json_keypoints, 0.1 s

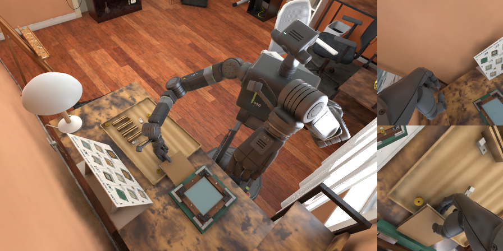R 434 -299 41, -1 82 -57, -15 -57 -81, 30, tips 15 25 124, 23 69 125, 7 70 125, -10 40 66, -21 39 59. L 581 34 620, 0 0 -100, -97 25 0, 6, tips 17 -32 106, 18 -62 108, 6 -43 74, -10 -41 66, -22 -39 59. Base. Camera 893 35 1145, -53 -27 -81, -56 82 8
{"right": {"points": [434.8, -397.7, 110.2, 437.8, -285.3, 61.5, 430.5, -313.5, 21.2], "thumb": [14.9, 24.5, 124.4], "index": [23.4, 69.0, 125.2], "middle": [6.7, 69.6, 125.2], "ring": [-10.3, 40.3, 65.7], "little": [-21.3, 39.2, 59.3]}, "left": {"points": [581.1, 33.5, 740.4, 568.6, 37.1, 620.4, 593.5, 30.7, 620.4], "thumb": [17.2, -32.0, 106.1], "index": [17.7, -62.1, 108.4], "middle": [6.5, -43.4, 74.3], "ring": [-9.7, -40.5, 66.3], "little": [-21.7, -38.6, 59.3]}, "base": [0.0, 0.0, 0.000]}

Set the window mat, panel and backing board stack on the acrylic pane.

{"right": {"points": [436.9, -388.0, 108.3, 440.6, -273.8, 64.0, 434.1, -300.6, 22.4], "thumb": [14.5, 25.0, 124.4], "index": [23.3, 68.6, 125.2], "ring": [-10.4, 40.2, 65.7], "little": [-21.6, 39.3, 58.6]}, "left": {"points": [580.7, 33.6, 740.6, 568.4, 37.2, 620.6, 593.2, 30.8, 620.6], "thumb": [16.8, -32.0, 106.6], "index": [17.4, -61.8, 108.3], "middle": [6.5, -43.4, 74.5], "ring": [-9.7, -40.6, 66.2], "little": [-21.5, -38.6, 59.3]}}
